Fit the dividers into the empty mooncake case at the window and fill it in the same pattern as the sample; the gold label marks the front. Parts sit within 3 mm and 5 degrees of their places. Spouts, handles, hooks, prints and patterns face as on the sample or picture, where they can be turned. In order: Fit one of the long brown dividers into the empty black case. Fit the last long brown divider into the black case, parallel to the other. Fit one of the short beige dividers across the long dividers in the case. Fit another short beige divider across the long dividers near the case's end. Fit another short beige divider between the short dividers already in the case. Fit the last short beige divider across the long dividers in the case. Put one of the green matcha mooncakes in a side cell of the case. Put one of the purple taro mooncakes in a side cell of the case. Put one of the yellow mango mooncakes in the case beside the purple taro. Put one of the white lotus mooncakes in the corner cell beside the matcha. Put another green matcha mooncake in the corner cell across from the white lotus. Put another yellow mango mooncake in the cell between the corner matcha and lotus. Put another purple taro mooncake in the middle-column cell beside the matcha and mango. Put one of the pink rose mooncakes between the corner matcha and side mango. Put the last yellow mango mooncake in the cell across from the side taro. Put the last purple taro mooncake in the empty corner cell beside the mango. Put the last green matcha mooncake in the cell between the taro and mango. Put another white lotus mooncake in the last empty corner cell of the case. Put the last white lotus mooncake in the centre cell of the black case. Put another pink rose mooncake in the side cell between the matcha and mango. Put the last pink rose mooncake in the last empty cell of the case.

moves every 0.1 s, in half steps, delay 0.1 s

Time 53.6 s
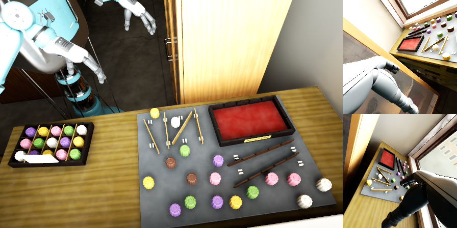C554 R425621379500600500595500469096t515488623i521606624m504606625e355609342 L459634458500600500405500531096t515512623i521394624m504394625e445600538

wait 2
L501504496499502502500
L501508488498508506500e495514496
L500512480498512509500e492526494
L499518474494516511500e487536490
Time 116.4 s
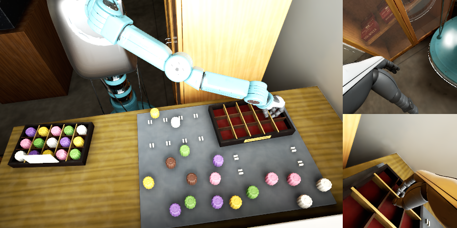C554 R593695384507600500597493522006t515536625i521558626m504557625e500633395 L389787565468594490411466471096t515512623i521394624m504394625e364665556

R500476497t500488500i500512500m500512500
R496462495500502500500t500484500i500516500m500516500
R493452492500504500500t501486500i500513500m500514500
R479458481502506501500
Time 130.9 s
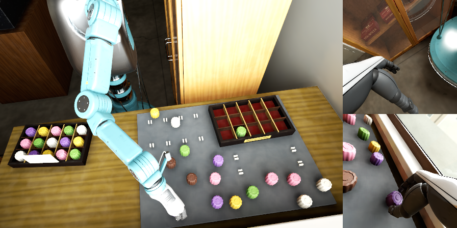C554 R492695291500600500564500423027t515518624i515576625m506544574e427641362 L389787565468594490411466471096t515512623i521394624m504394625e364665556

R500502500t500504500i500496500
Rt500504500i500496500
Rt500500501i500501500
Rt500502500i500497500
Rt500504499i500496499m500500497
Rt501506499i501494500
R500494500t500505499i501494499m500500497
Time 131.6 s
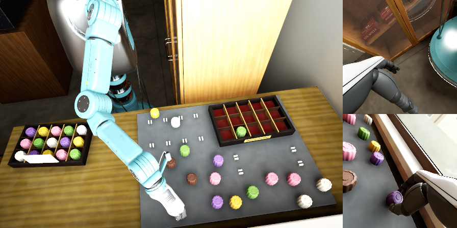C554 R492695291500600500564500423021t515522624i515572625m506544572e427641362 L389787565468594490411466471096t515512623i521394624m504394625e364665556

R500486500t500505499m500500497
R500466500m500500497
R505448504m500500497
R523440525500498500500
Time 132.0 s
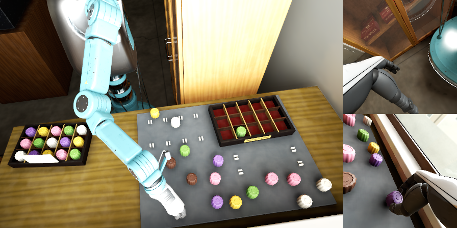C554 R492690292500600500564500423020t515522624i515571625m506544568e425639361 L389787565468594490411466471096t515512623i521394624m504394625e364665556

R544442548500496500500e492486494
R559460567500494500500
R568482579500494500500
R573494583500494500500
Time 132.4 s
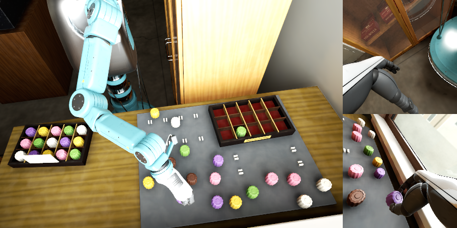C554 R501680303500600500566500425020t515522624i515571625m506544567e425639361 L389787565468594490411466471096t515512623i521394624m504394625e364665556

R573498583500494500500
R573500583503494500500
R571500582503494500500
R571500582500494500500e542496494
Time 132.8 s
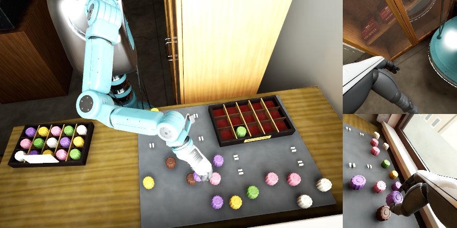C554 R515680318500600500569500427020t515522624i515571625m506544567e430640361 L389787565468594490411466471096t515512623i521394624m504394625e364665556

R573500583500494500500
R573500583
R571500582501494498500
R571500582501494498500
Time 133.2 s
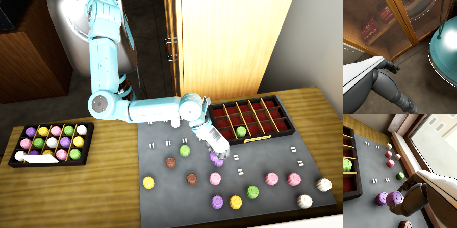C554 R533680338500600500572500430020t515522624i515571625m506544567e444639361 L389787565467594490411466471096t515512623i521394624m504394625e364665556

R573498583500494500500
R573498583500494500500
R571500582503494500500
R571500582503494500500
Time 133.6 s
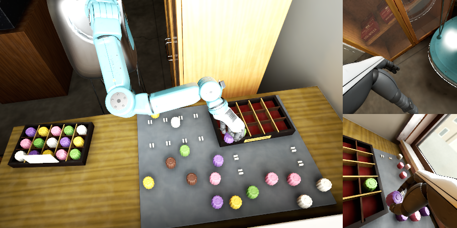C554 R548680356500600499575500433020t515522624i515571625m506544567e459637363 L389787565467594490411466471096t515512623i521394624m504394625e364665556

R571500582500494500500
R573500583500494500500
R573500583501494498500
R574498584501494498500
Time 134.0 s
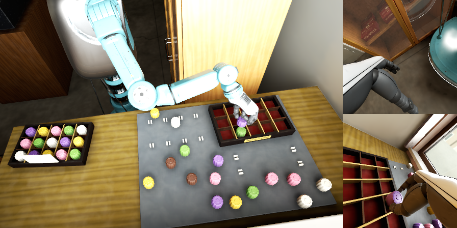C554 R563680373499600500577501436020t515522624i515571625m506544567e475640373 L389787565467594490411466471096t515512623i521394624m504394625e364665556

R572500584501494498500
R568502579501494498500t501505499m500500499
R560506570
R544510551498496499500
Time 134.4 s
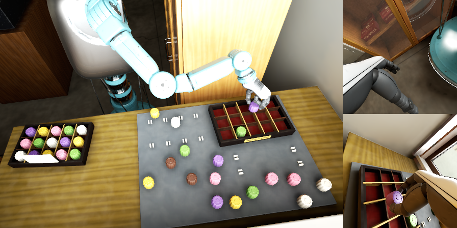C554 R578681390499600500579501439020t515522624i515571625m506544567e490642389 L389787565467594490411466471096t515512623i521394624m504394625e364665556

R529514535
R515510516501498498500
hold
hold
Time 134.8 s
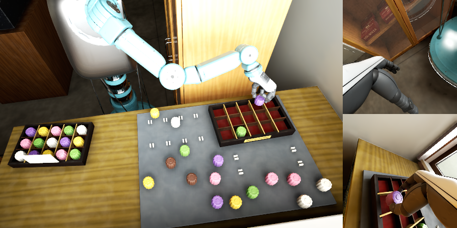C554 R584683397500600500581500441020t516522624i515571625m506544566e493642394 L389787565468594490411466471096t515512623i521394624m504394625e364665556

hold
hold
R498516499497502500500
R498532499496504502500
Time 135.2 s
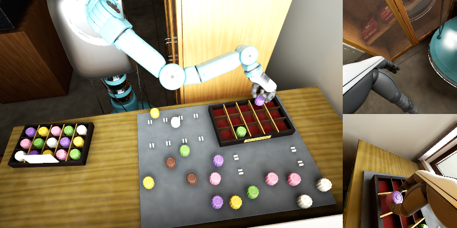C554 R584683396500600500581500441020t516522624i515571625m506544566e493642393 L389787565468594490411466471096t515512623i521394624m504394625e364665556

R500538500498504503500
R500534500
R499528502
R498518499
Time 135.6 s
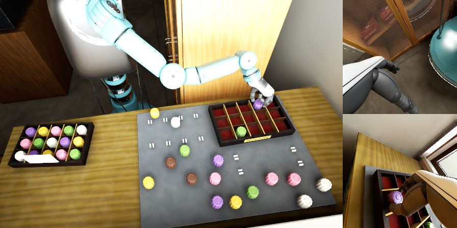C554 R583691396498600499579500439020t516522624i515571625m506544566e493644396 L389787565468594490411466471096t515512623i521394624m504394625e364665556

R500508500
hold
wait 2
R500500500t501503500i500498500
R500498500t501500500i500499500
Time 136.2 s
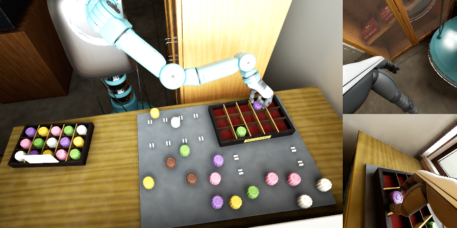C554 R583692396499600499579500439020t516522624i515571625m506544566e493645396 L389787565468594490411466471096t515512623i521394624m504394625e364665556

Rt500499500i500501500
Rt500498500i500502500
Rt500498500i500502500
R500498500t500497500i500502500
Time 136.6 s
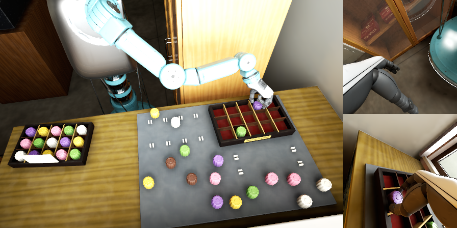C554 R583692396499600499579500439023t516521624i515574625m506544566e493645396 L389787565468594490411466471096t515512623i521394624m504394625e364665556

R500488500
R498476499t500497500
R492468494500498500500m500500502
R479468484500494500500m500500505
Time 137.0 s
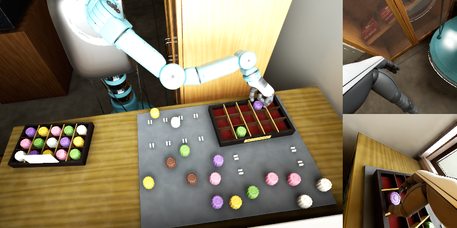C554 R583688396499600498580500439026t516518624i515575625m506544567e492644394 L389787565468594490411466471096t515512623i521394624m504394625e364665556

R454478468500490500500i500501500m500500506e458498436
R430490450500486500500m500500505
R417496440502482501500
R411500438502480501500m500500502
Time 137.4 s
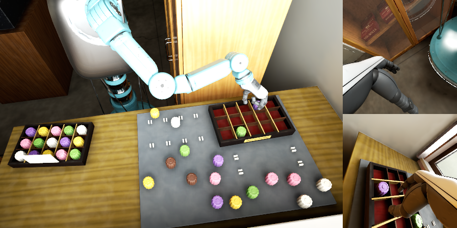C554 R570685387499600498585500448027t516518624i515576625m506543573e479643378 L389787565468594490411466471096t515512623i521394624m504394625e364665556

R413500439500480500500
R415500443500482500500e408462426
R417500444502482501500e406478449
R416502442502482501500e402490464
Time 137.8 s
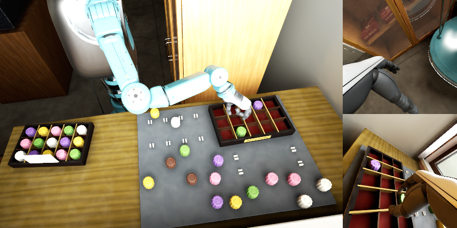C554 R552684374500600499592500460027t516518624i515576625m506543574e459636362 L389787565468594489411466471096t515512623i521394624m504394625e364665556

R413502439502482501500e398496476
R410502437500482503500
R410500434499482502500
R411500435499480502500
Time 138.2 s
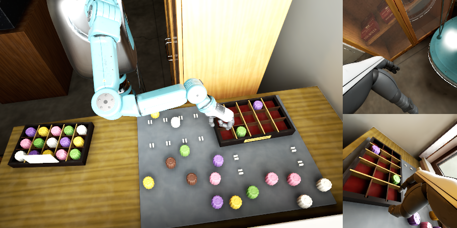C554 R535685363500600499596500472027t516518624i515576625m506543574e442636359 L389787565468594490411466471096t515512623i521394624m504394625e364665556

R413500436500480500500
R413500436500482500500
R411500435499482502500
R411500438499480502500e434502520
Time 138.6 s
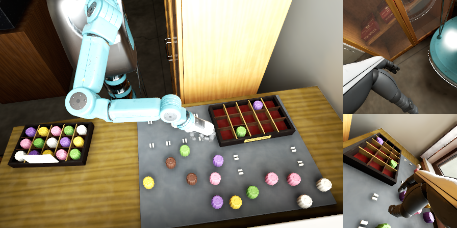C554 R514684348500600499599500488027t516518624i515576625m506543574e419634360 L389787565468594490411466471096t515512623i521394624m504394625e364665556

R411500438500480500500e445518529
R411502438500480500500e457522530
R413502439500480500500e467508520
R413502439500480503500e470496513
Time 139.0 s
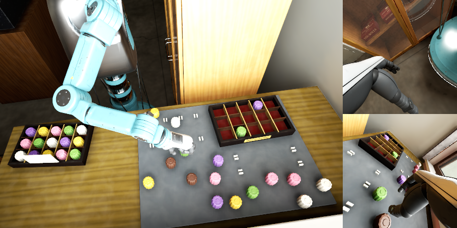C554 R495684335501600500600499502027t516518624i515576625m506543574e408637366 L389787565468594490411466471096t515512623i521394624m504394625e364665556

R411502438500480503500
R413502439500480500500e492504507
R418508443500482500500e502508504
R426516449499484502500
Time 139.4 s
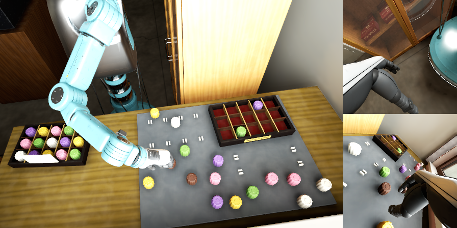C554 R476685322501600501599499516027t516518624i515576625m506543574e406638368 L389787565468594490411466471096t515512623i521394624m504394625e364665556

R445520461499486502500
R465524473499490502500
R482518487499494502500
hold
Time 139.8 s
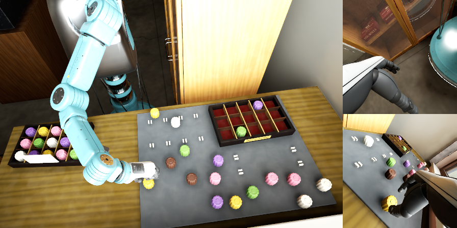C554 R468689316501600500597499524027t516518624i515576625m506543574e408637366 L389787565468594490411466471096t515512623i521394624m504394625e364665556

hold
R500514500t500499500i500502500
R500528500500498500500
R500528500i500501500
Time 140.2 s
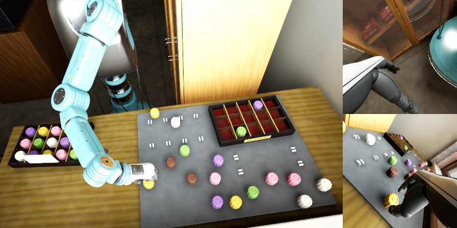C554 R467692316500600500597500525028t515517624i515577625m506543574e409638366 L389787565468594490411466471096t515512623i521394624m504394625e364665556

R500518500
R500510500
hold
hold
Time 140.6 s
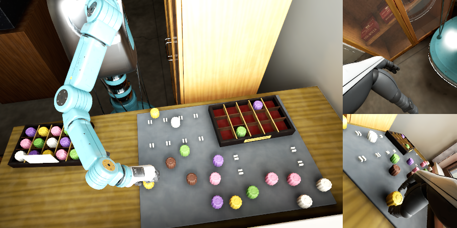C554 R467695316500600500597500525028t515517624i515577625m506543574e410639367 L389787565468594490411466471096t515512623i521394624m504394625e364665556

hold
Rt500505500i500495500
R500502500
Ri500495500
Rt500504500i500495500
Ri500495500
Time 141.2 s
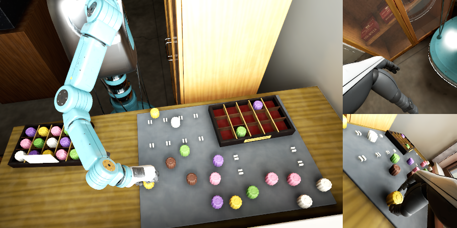C554 R467695316500600500597500525022t516521624i515573625m506543574e410639367 L389787565468594490411466471096t515512623i521394624m504394625e364665556

Rt500499500i500499500
Rt500503499i501496499m500500499
Rt500505499m500500497
R500494500t500506499i500495499
R500484500m500500497
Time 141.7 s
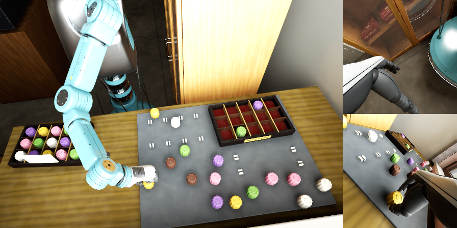C554 R467695316500600500597500525020t515522624i516570625m506543573e410639367 L389787565468594490411466471096t515512623i521394624m504394625e364665556

R500466500m500500497
R505448504m500500497
R527440521500494500500m500500497
R553444540500486500500
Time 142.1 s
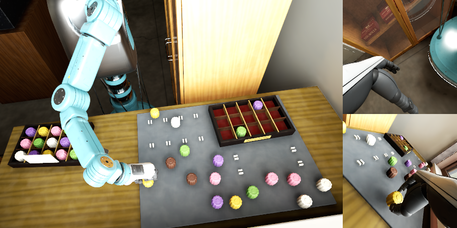C554 R468687316500600500597500525019t515522624i515570625m507544569e407636366 L389787565468594490411466471096t515512623i521394624m504394625e364665556

R572462557500484500500
R583482566502484501500
R588492566500484500500
R588498566500482500500
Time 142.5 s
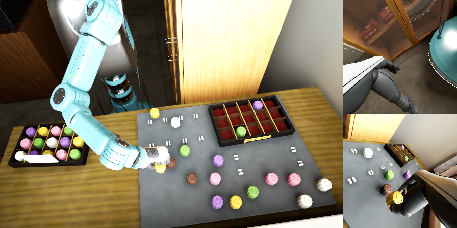C554 R482680327500600500594500535019t515523624i515570625m507544567e410636364 L389787565468594490411466471096t515512623i521394624m504394625e364665556

R586500568501484498500e541502486
R586500568501484498500e545498484
R586500568501484498500
R588500566501484498500
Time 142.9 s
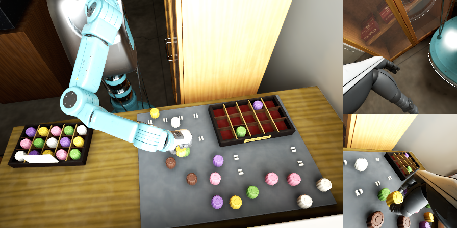C554 R503680343500600500588500548019t515523624i515570625m507544567e422636360 L389787565468594490411466471096t515512623i521394624m504394625e364665556

R588500566500484500500
R586498568500482500500
R586498568501482498500
R586500568501484498500
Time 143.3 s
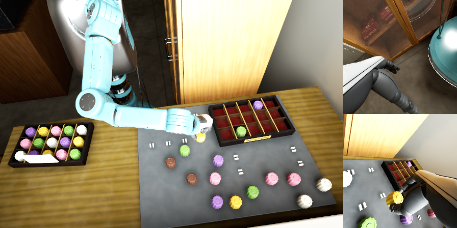C554 R522680358499600500581501558019t515523624i515570625m507544567e438634358 L389787565467594490411466471096t515512623i521394624m504394625e364665556

R588500569501484498500e583470493
R586500568501484498500
R580500560501486498500
R572500554501488498500
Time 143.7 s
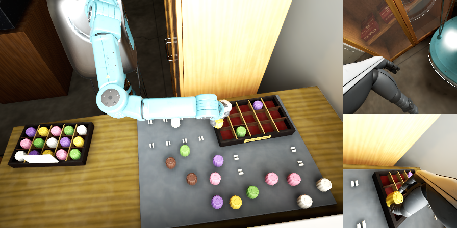C554 R540680372499600500574500568019t515523624i515570625m507544567e456628357 L389787565468594490411466471096t515512623i521394624m504394625e364665556

R565498550501488498500
R564498548501488498500
R564500548500488500500e568536549
R566504552498488499500e574544561
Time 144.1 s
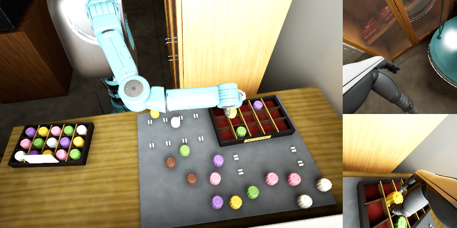C554 R554680383499600500567500574019t515523624i515570625m507544567e472629364 L389787565467594490411466471096t515512623i521394624m504394625e364665556

R571506556500486497500
R561508549501488498500
R545510537500492500500
R526510519498494499500
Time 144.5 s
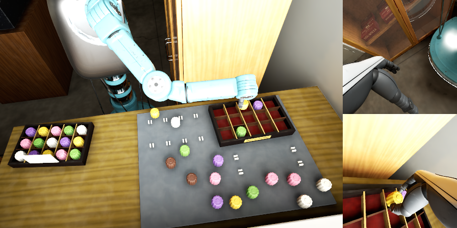C554 R567682393499600500561500580019t515523624i515570625m507544567e486634377 L389787565467594490411466471096t515512623i521394624m504394625e364665556

R511504508
hold
hold
R500502500
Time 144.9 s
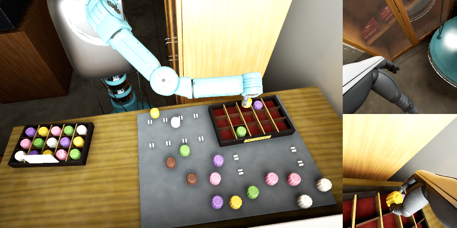C554 R570683395500600500559500581019t515523624i515570625m507544567e488634379 L389787565468594490411466471096t515512623i521394624m504394625e364665556

R498516499498502499500
R498530499
R498536499498500499500
R500536500
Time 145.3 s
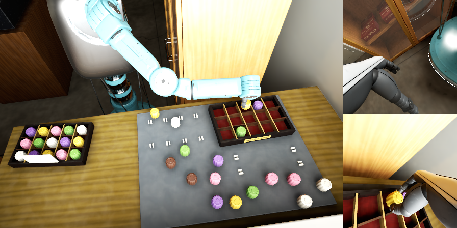C554 R569688395500600499559501580019t515523624i515570625m507544567e487636380 L389787565468594490411466471096t515512623i521394624m504394625e364665556

R500528500
R500518500
hold
hold
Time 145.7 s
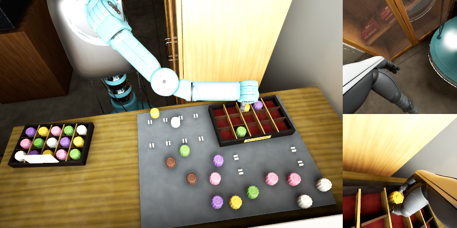C554 R569692395501600499559501581019t515523624i515570625m507544567e487637381 L389787565468594490411466471096t515512623i521394624m504394625e364665556

R500500500
hold
Rt500504500i501497500m500500499
Rt500501500i500499500m500500499
R500498500t500499500i500501500m500500501
Rt500499500i500501500m500500501
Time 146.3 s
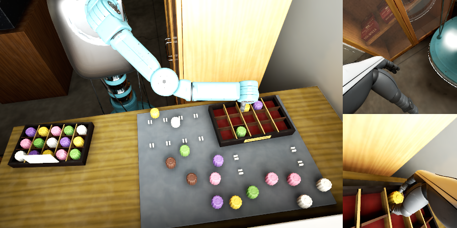C554 R569692395501600499559501580020t515522624i515571625m507544566e487637381 L389787565468594490411466471096t515512623i521394624m504394625e364665556

Rt500498500i500502500
Rt500497500i500502500
R500498500i500502500
R500488500i500502500m500500501
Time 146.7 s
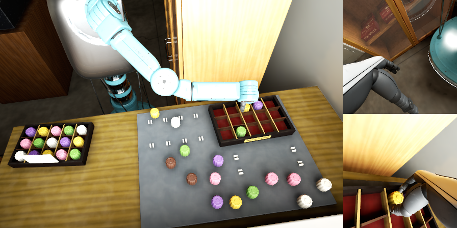C554 R569692395501600499559501580023t515520624i515573625m507544567e487637381 L389787565468594490411466471096t515512623i521394624m504394625e364665556

R498476499i500502500
R490468497m500500503
R472468494i500501500m500500504
R440478487500498500500m500500505
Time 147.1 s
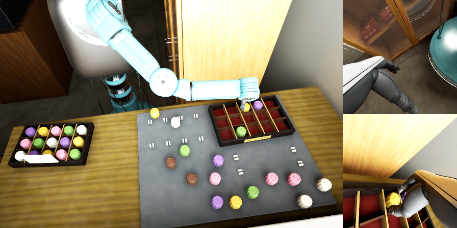C554 R569688394501600498559501580026t515519624i515575625m507543569e486636379 L389787565468594490411466471096t515512623i521394624m504394625e364665556

R412490484500496500500
R405496483502496501500t500499500e414464425
R411498485502496501500e421454435
R413500489503494502500e423476456
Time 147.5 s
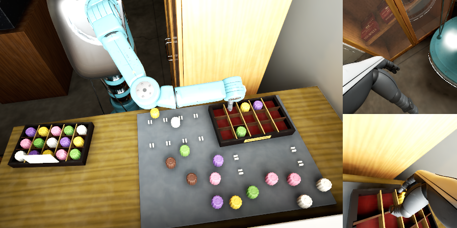C554 R550684391501600498558501582026t515518624i515575625m507543574e466629361 L389787565468594490411466471096t515512623i521394624m504394625e364665556

R408502488503494502500e415512476
R400502482502496501500e405528486
R394502477500496500500m500500501
R390502477500496503500
